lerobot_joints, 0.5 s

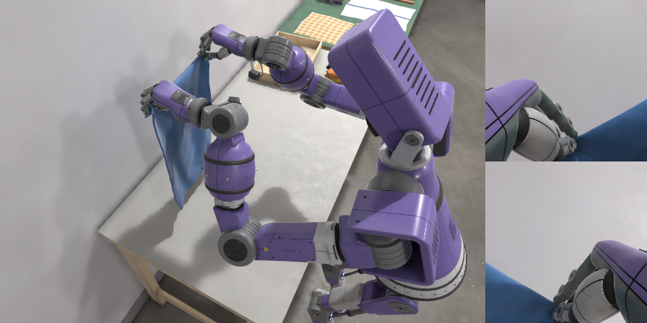R joints 87 23 -33 108 9 -82 38, 633 -118 532, 74 0 -67, 67 -1 74, 0, tips 16 37 125, 22 53 126, 5 50 126, -12 47 122. L joints 83 17 -25 108 6 -82 29, 635 126 531, 74 0 -67, -67 0 -74, 0, tips 17 -46 122, 23 -59 127, 3 -53 124, -12 -48 122. Torso joints 483. Base. Camera 167 597 1091, 27 -56 -78, -90 -43 0
{"right_j1.pos": 87.4, "right_j2.pos": 22.8, "right_j3.pos": -33.3, "right_j4.pos": 108.0, "right_j5.pos": 8.6, "right_j6.pos": -81.6, "right_j7.pos": 37.7, "right_grip.pos": 0, "right_thumb_x.pos": 15.6, "right_thumb_y.pos": 37.3, "right_thumb_z.pos": 125.1, "right_index_x.pos": 22.2, "right_index_y.pos": 52.7, "right_index_z.pos": 126.4, "right_middle_x.pos": 5.3, "right_middle_y.pos": 50.4, "right_middle_z.pos": 125.8, "right_ring_x.pos": -12.4, "right_ring_y.pos": 47.4, "right_ring_z.pos": 122.0, "left_j1.pos": 83.1, "left_j2.pos": 17.3, "left_j3.pos": -25.1, "left_j4.pos": 107.9, "left_j5.pos": 5.9, "left_j6.pos": -81.6, "left_j7.pos": 28.9, "left_grip.pos": 0, "left_thumb_x.pos": 17.2, "left_thumb_y.pos": -45.7, "left_thumb_z.pos": 121.7, "left_index_x.pos": 22.7, "left_index_y.pos": -59.1, "left_index_z.pos": 126.9, "left_middle_x.pos": 2.7, "left_middle_y.pos": -53.5, "left_middle_z.pos": 124.5, "left_ring_x.pos": -12.5, "left_ring_y.pos": -48.4, "left_ring_z.pos": 121.6, "t1.pos": 483.2, "forward.pos": 0.0, "left.pos": 0.0, "turn_left.pos": 0.0}

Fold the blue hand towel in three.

{"right_j1.pos": 88.0, "right_j2.pos": 21.9, "right_j3.pos": -34.9, "right_j4.pos": 100.1, "right_j5.pos": 8.1, "right_j6.pos": -74.9, "right_j7.pos": 37.6, "right_grip.pos": 0, "right_thumb_x.pos": 21.5, "right_thumb_y.pos": 83.9, "right_thumb_z.pos": 96.6, "right_index_x.pos": 17.9, "right_index_y.pos": 22.1, "right_index_z.pos": 110.5, "right_middle_x.pos": 5.3, "right_middle_y.pos": 35.8, "right_middle_z.pos": 117.0, "right_ring_x.pos": -12.4, "right_ring_y.pos": 48.2, "right_ring_z.pos": 122.0, "left_j1.pos": 83.5, "left_j2.pos": 16.3, "left_j3.pos": -25.7, "left_j4.pos": 100.1, "left_j5.pos": 5.5, "left_j6.pos": -75.3, "left_j7.pos": 28.2, "left_grip.pos": 0, "left_thumb_x.pos": 21.8, "left_thumb_y.pos": -80.4, "left_thumb_z.pos": 98.8, "left_index_x.pos": 18.5, "left_index_y.pos": -28.3, "left_index_z.pos": 111.6, "left_middle_x.pos": 4.7, "left_middle_y.pos": -41.5, "left_middle_z.pos": 118.1, "left_ring_x.pos": -12.5, "left_ring_y.pos": -48.3, "left_ring_z.pos": 121.6, "t1.pos": 483.4, "forward.pos": 0.0, "left.pos": -0.1, "turn_left.pos": 0.0}
